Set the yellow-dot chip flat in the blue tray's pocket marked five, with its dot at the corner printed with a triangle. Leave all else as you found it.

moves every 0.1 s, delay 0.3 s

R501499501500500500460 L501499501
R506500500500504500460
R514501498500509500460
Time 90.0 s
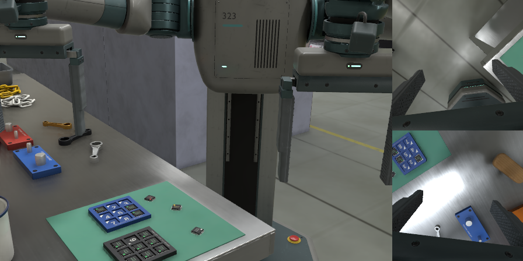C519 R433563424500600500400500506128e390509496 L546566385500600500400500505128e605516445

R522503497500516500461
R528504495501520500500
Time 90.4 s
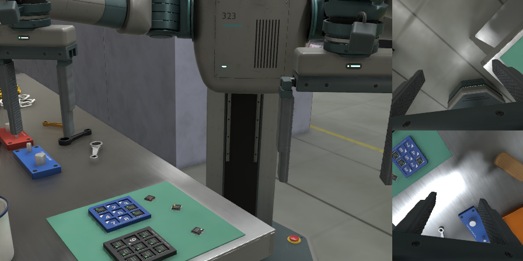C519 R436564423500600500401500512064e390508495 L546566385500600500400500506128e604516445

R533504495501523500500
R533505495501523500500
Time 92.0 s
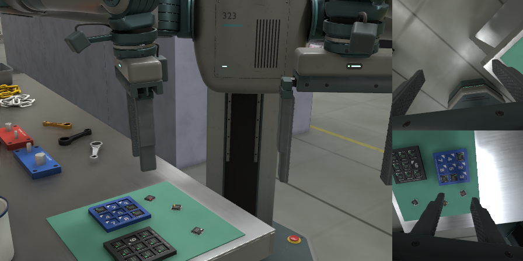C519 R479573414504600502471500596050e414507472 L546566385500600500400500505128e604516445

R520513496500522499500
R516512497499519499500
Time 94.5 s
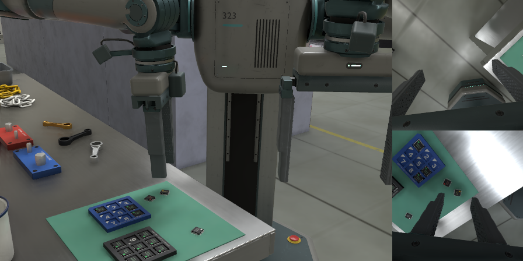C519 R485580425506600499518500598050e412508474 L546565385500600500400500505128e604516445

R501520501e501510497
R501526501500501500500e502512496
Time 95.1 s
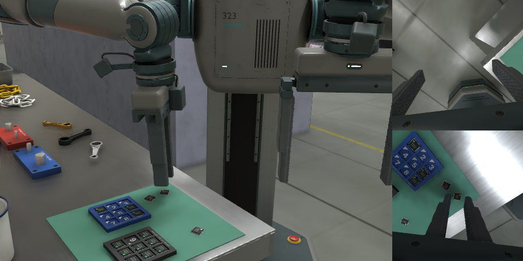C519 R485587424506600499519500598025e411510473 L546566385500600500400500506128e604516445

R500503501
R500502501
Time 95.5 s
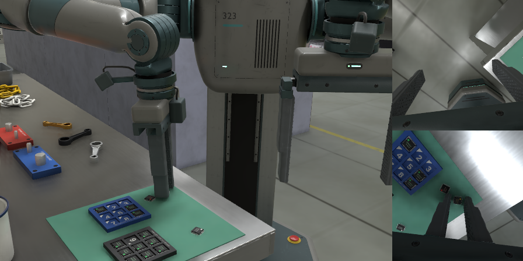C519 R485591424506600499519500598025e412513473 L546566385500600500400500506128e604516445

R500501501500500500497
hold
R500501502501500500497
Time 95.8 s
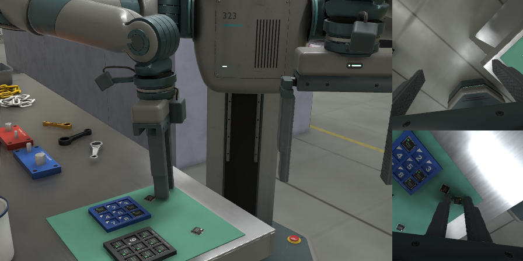C519 R485591424506600499519500598025e412513473 L546565385500600500400500505128e604516445

hold
R501500501500500500497
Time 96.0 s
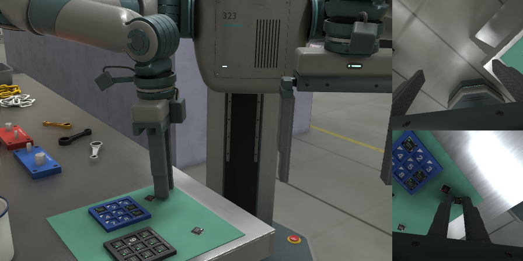C519 R485591424506600499519500598022e411513473 L546566385500600500400500505128e604516445

hold
R501500501500500500497
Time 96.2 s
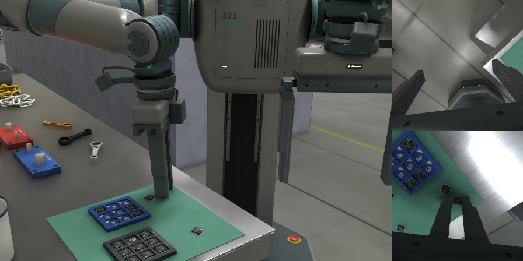C519 R485592424506600499519500598019e411513473 L546566385500600500400500506128e604516445

hold
hold
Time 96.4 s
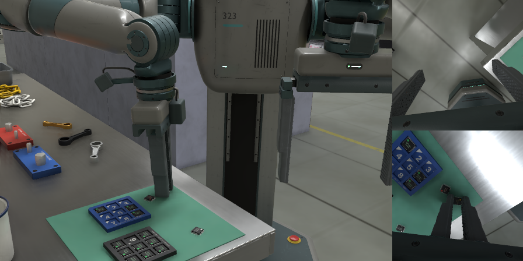C519 R485592424506600499519500598016e412513473 L546566385500600500400500506128e604516445

R501500501500500500496
R501500501500500500509
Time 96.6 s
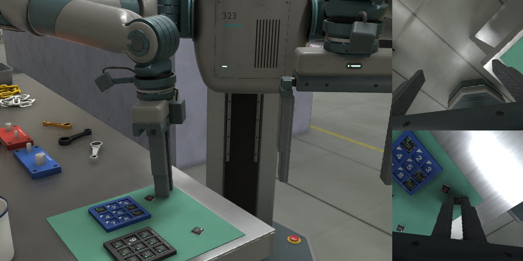C519 R485592424506600499519500598015e411513473 L546565385500600500400500506128e604516445

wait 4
R500491500500498500500
R498483499500495500500
R494480494500490500500
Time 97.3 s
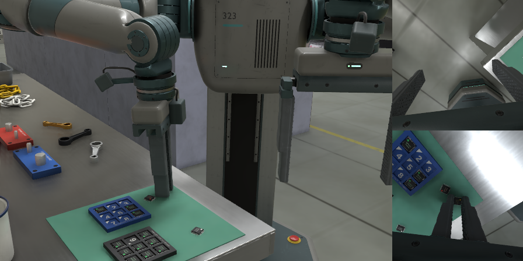C519 R485592424506600499519500598015e412513473 L546566385500600500400500505128e604516445

R491485490500486500500
R487492486500482501500
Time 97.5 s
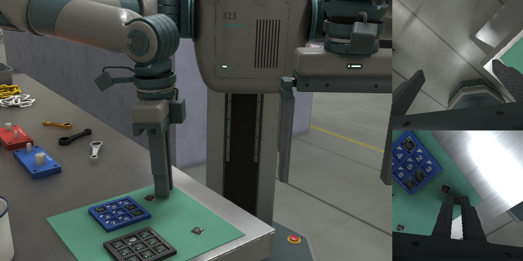C519 R485591424506600499518500598015e412513473 L546566385500600500400500505128e604516445

R485496484500480501500
R484498483500479501500
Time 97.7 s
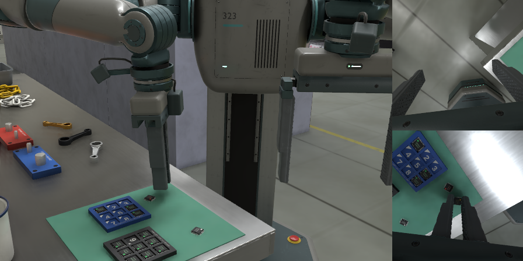C519 R484587423506600500511500599015e411511473 L546566385500600500400500505128e604516445

R484499483500479501500
R484499483499478501500
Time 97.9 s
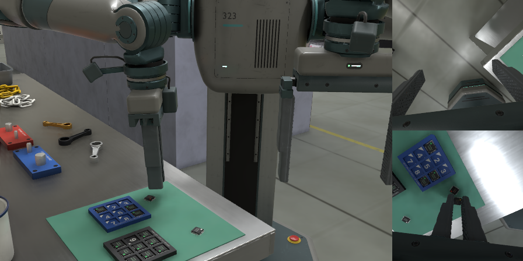C519 R481586420506600501500499600015e411511473 L546565385500600500400500506128e604516445

R483499483499478502500
R483499482499479502500e506500496
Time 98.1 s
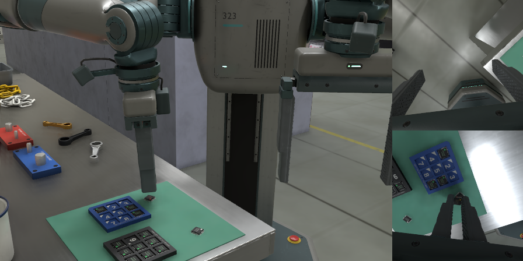C519 R478586417505600502487499599015e411512473 L546566385500600500400500505128e604516445

R484499482499479501500
R486500484499481501500
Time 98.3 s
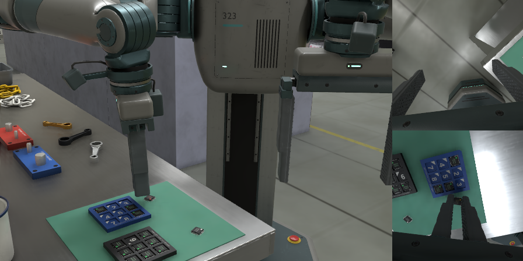C519 R475586414505600502474499596015e412513473 L546566385500600500400500506128e604516445

R488502487499483501500
R491506491499488501500
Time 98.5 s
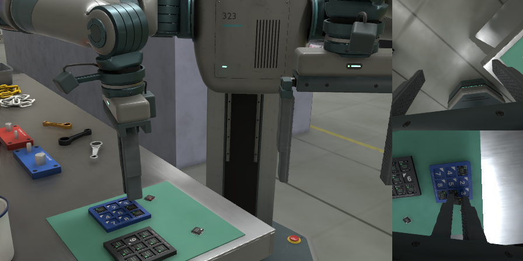C519 R473586411504600502464499593015e412513472 L546566385500600500400500506128e604516445

R495509495500492501500
R498507498
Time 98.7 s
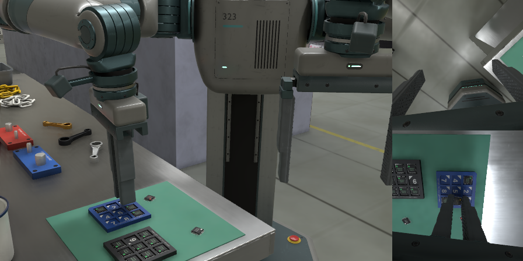C519 R470586408503600502451499587015e413513472 L546566385500600500400500505128e604516445

R500504500500498500500
hold
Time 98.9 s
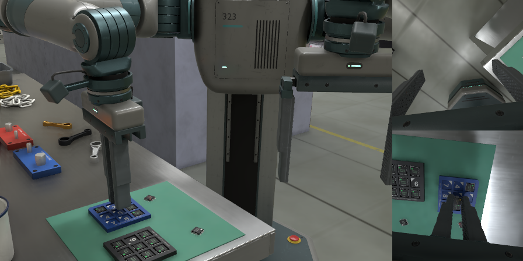C519 R468587406502600502445500583015e413514471 L546565385500600500400500505128e604516445

hold
hold
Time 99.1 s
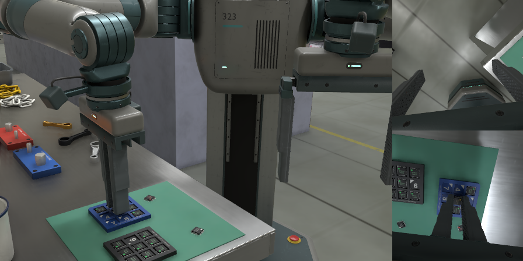C519 R468589405502600503443499582015e414515471 L546566385500600500400500506128e604516445

hold
hold
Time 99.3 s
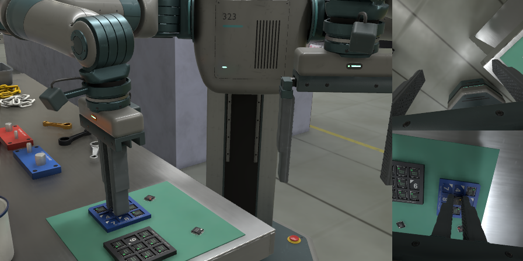C519 R468589405502600502442499582015e414515471 L546566385500600500400500506128e604516445

R501498501
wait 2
R501499501
hold
R501500501
R501501502
hold
R501500501
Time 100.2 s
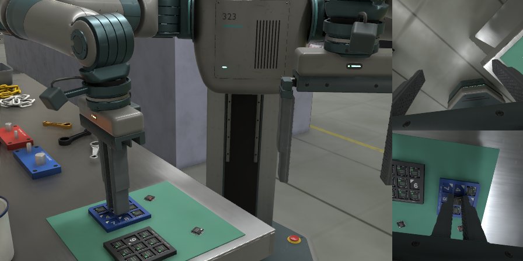C519 R468589405502600502442499582015e414515471 L546566385500600500400500506128e604516445

hold
hold
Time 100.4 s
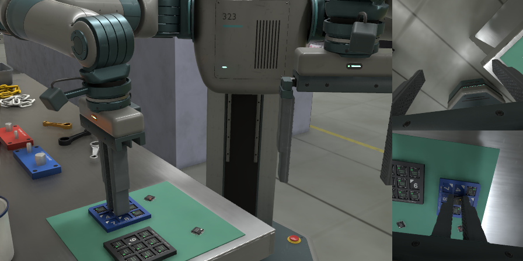C519 R468589405502600502442499582015e414516471 L546566385500600500400500506128e604516445

R501499501
hold
hold
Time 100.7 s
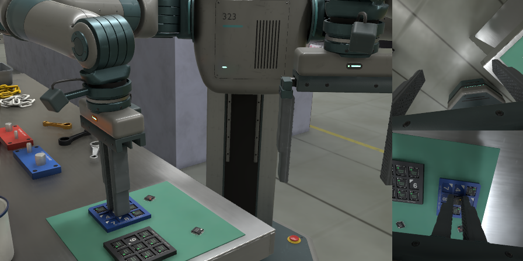C519 R468590405502600502442499582015e414516471 L546566385500600500400500506128e604516445

hold
R500499501
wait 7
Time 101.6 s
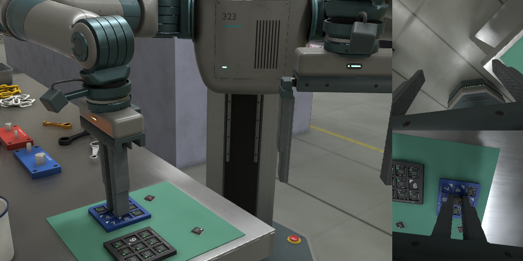C519 R468590406502600502442499582015e414516471 L546566385500600500400500506128e604516445

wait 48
R501500501
hold
hold
hold
hold
hold
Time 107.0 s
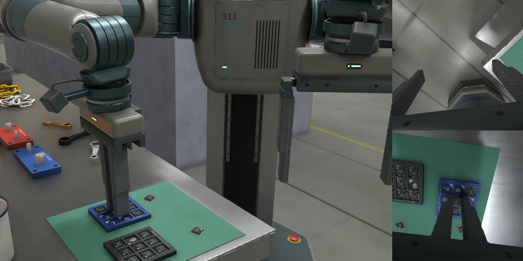C519 R468590406502600502442499582015e414516471 L546566385500600500400500506128e604516445

R500499501500500500513
hold
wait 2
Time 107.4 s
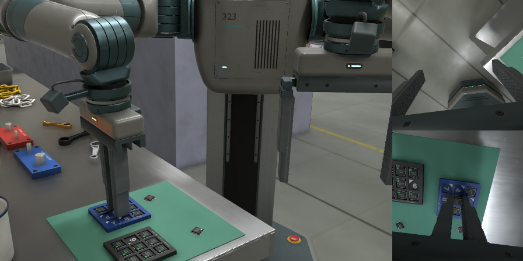C519 R468590406502600502442499582015e414516471 L546566385500600500400500506128e604516445

R501494501
R501484501
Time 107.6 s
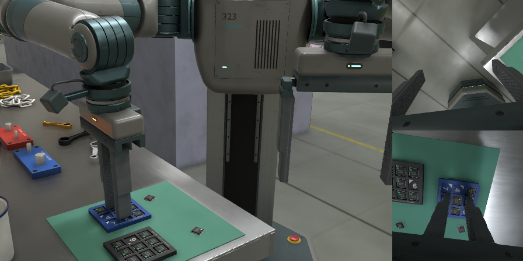C519 R468590406502600502442499582028e413516471 L546566385500600500400500505128e604516445

R501470501
R500458500
R500453500
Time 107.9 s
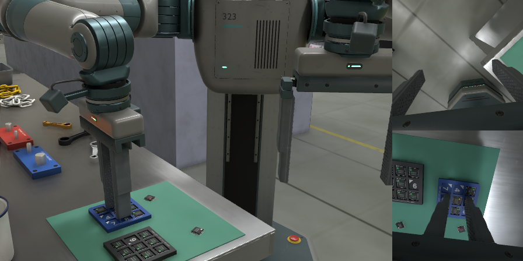C519 R468589406502600502442499582028e413516471 L546566385500600500400500505128e604516445

R500454500
R500465500
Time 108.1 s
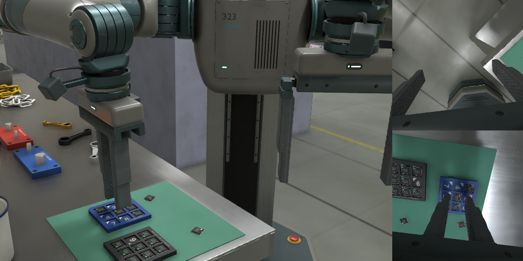C519 R468584406502600502442500582028e414514471 L546566385500600500400500506128e604516445

R500480501
hold
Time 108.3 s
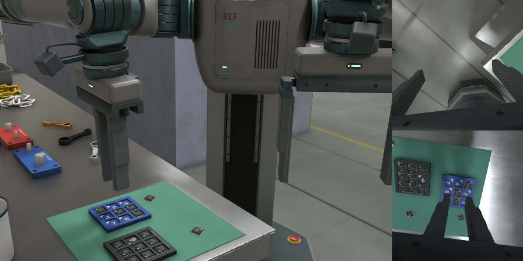C519 R468576405502600502442500582028e414510472 L546566385500600500400500506128e604516445

hold
hold
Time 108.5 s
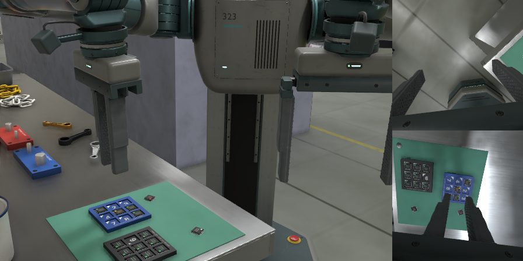C519 R467570405502600502442500582028e415507472 L546565385500600500400500506128e604516445

hold
hold
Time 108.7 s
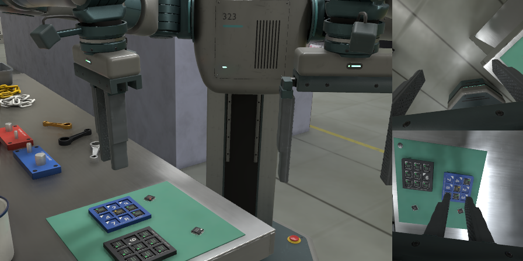C519 R467569405502600502442499582028e415506472 L546566385500600500400500505128e604516445

hold
hold
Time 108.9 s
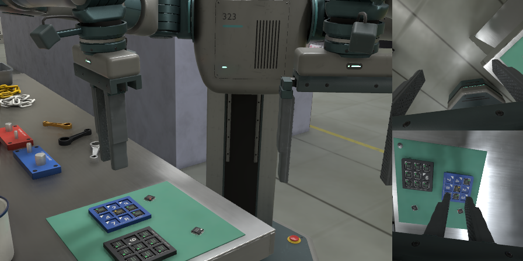C519 R467569405502600502442499582028e415506472 L546566385500600500400500506128e604516445

hold
hold
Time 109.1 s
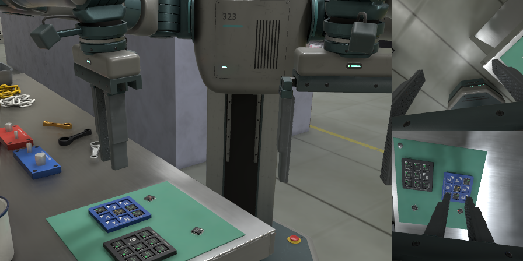C519 R467569405502600502442499582028e415506472 L546566385500600500400500506128e604516445

hold
hold
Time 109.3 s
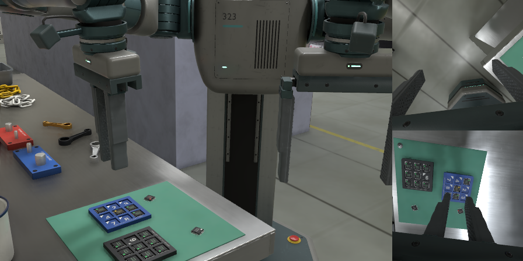C519 R467569405502600502442499582028e415506472 L546566385500600500400500506128e604516445

done
